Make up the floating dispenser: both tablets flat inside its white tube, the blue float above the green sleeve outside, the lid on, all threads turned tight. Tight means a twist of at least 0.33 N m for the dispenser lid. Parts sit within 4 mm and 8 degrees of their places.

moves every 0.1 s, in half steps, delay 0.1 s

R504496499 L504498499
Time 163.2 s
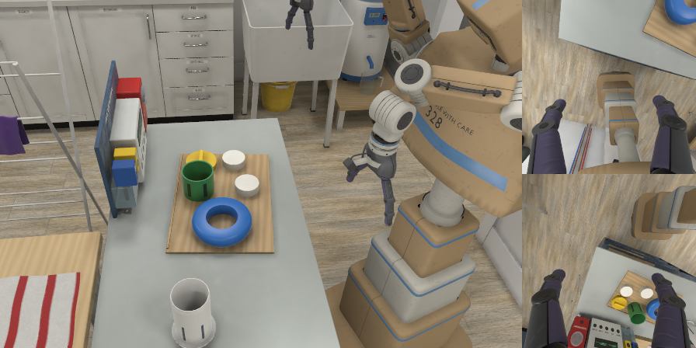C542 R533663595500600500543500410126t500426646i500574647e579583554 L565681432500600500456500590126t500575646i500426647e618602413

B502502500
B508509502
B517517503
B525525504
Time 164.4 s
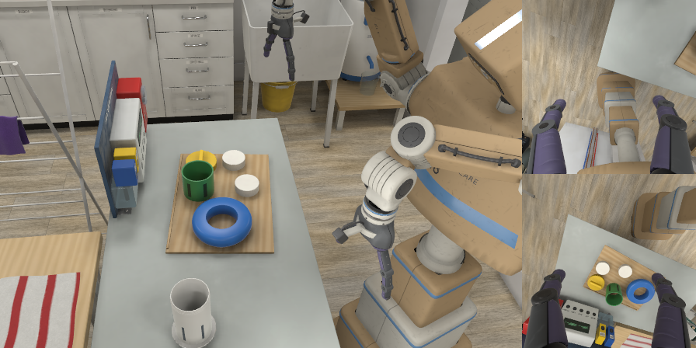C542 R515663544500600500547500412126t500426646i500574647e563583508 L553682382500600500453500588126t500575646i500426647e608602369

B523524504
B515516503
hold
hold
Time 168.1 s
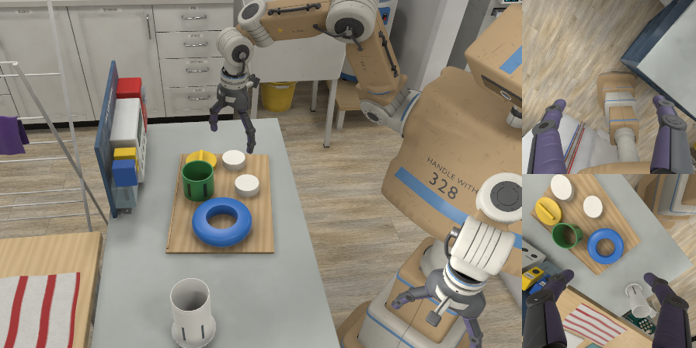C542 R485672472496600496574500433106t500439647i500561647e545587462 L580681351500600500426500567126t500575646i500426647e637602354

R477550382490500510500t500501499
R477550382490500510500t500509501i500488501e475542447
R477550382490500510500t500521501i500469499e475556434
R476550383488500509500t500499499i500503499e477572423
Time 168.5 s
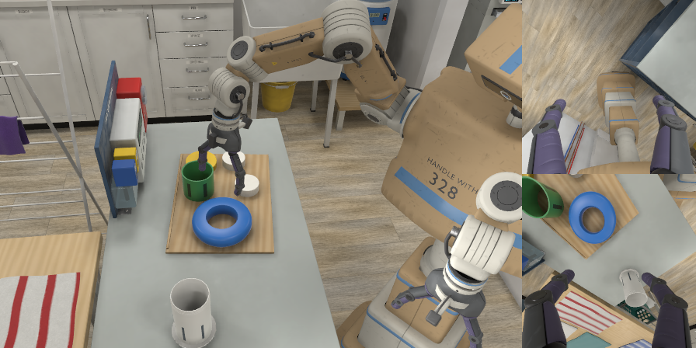C542 R478684444490599489574500433099t500441647i500556647e541593451 L580681352500600500426500567126t500575646i500426647e637602354

R477550382488500509500e478582424
R477550382488500509500e481582435
R477552382490500510500e482582446
R476552383490500510500t500499500e480582457
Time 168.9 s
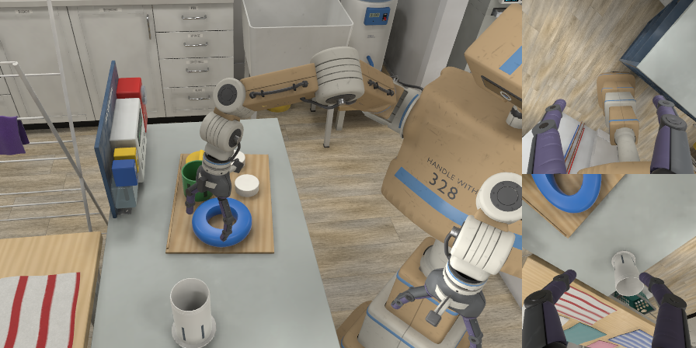C542 R473694422485597483574500433095t500442646i500554647e537609436 L580681351500600500426500567126t500575646i500426647e637602354

R477550384490500510500i500501500e478586465
R481542402491500509500e478578478
R487534424492500507500e478564490
R493518455e483542497
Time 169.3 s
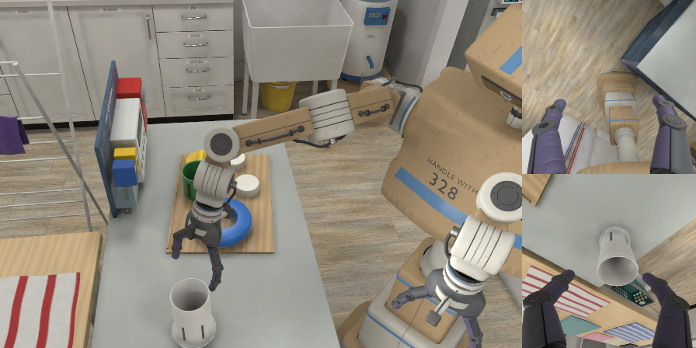C542 R467706395479595477574500433102t500440646i500559647e533625429 L580681351500600500426500567126t500575646i500426647e637602354

R498504483e490522501
hold
hold
hold
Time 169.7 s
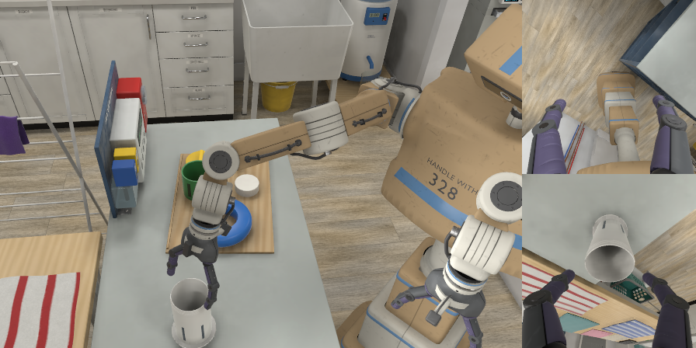C542 R466709389477594475574500432103t500440646i500559647e532630428 L580681352500600500426500567126t500575646i500426647e637602354

hold
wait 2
R506496501
R508494502
hold
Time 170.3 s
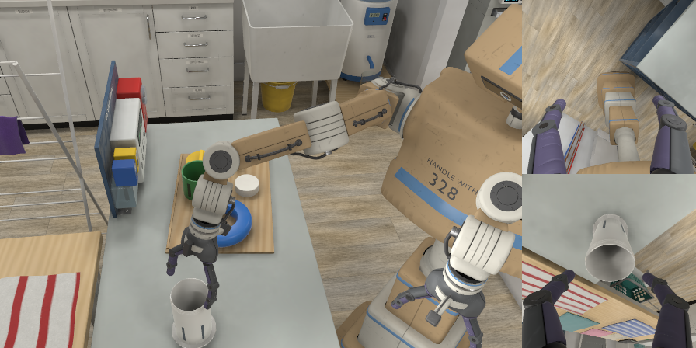C542 R466709389477594475574500433103t500440646i500559647e532629428 L580681352500600500426500567126t500575646i500426647e637602354

hold
R506500501
R506522501
R505546498
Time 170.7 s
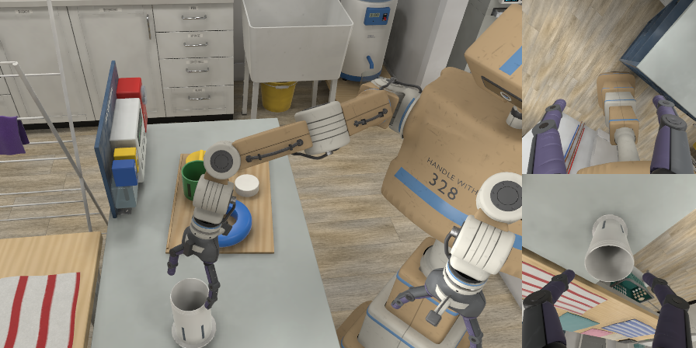C542 R466710389477594475574500433103t500440646i500559647e532629428 L580681352500600500426500567126t500575646i500426647e637602354

R505556498
R504550500499500502500
R505530503
hold
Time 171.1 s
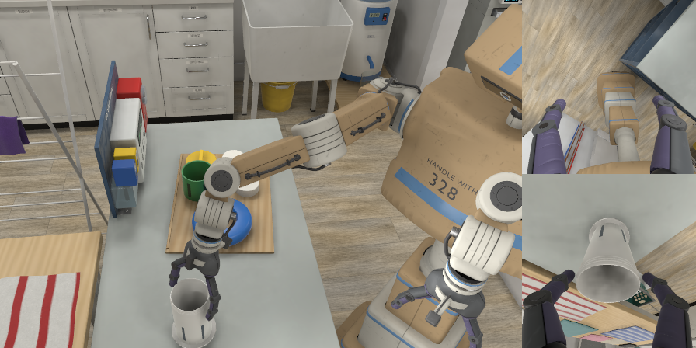C542 R466721389477594475574500433103t500440646i500559647e532636427 L580681351500600500426500567126t500575646i500426647e637602354

hold
hold
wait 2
Rt500513500i500488500
hold
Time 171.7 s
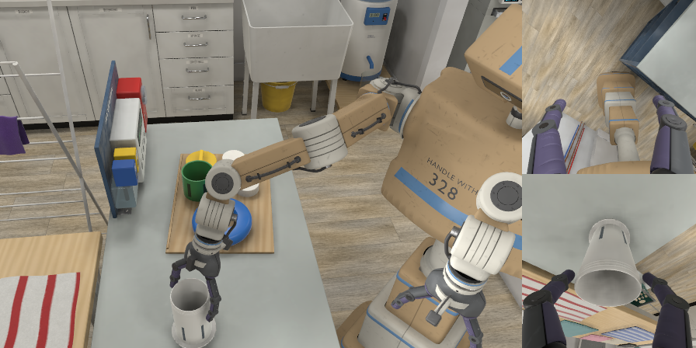C542 R466721389477594475574500433103t500440646i500559647e532636426 L580681352500600500426500567126t500575646i500426647e637602354

Ri500488500
Rt500498500i500499500
Rt500505501i500483500
Rt500518499i500465495
Rt500529497i500453489
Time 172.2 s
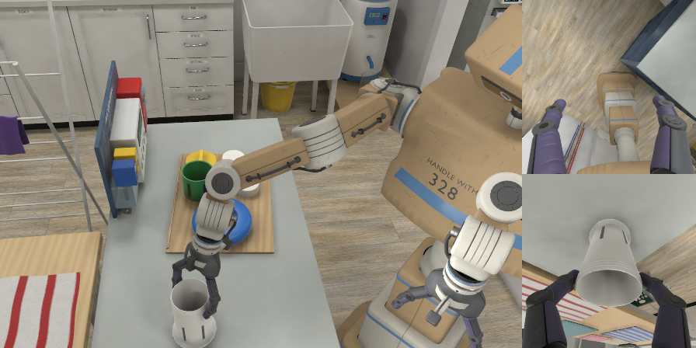C542 R466721389477594475574500433083t500449646i500549647e532636426 L580681352500600500426500567126t500575646i500426647e637602354

Rt500530496i500457489
R509484509t500536493i500452485
R516464520
R531458547
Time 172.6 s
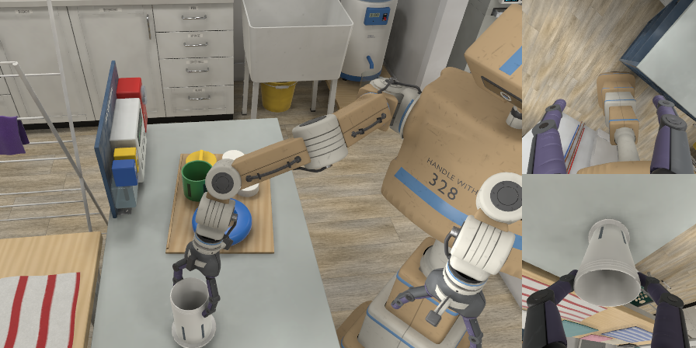C542 R467721390477594475574500433079t500450646i500545647e533636426 L580681352500600500426500567126t500575646i500426647e637602354

R553468582t500534494
R566484603
R571492615
R563506601
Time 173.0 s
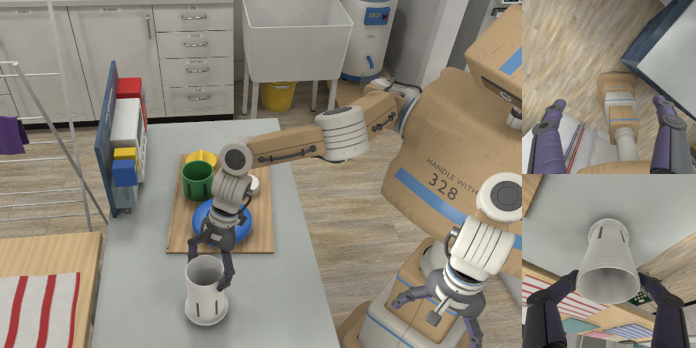C542 R476715404476594474574500433078t500451646i500546647e543627422 L580681352500600500426500567126t500575646i500426647e637602354

R549524580
R532532550
R516526525
R506512506
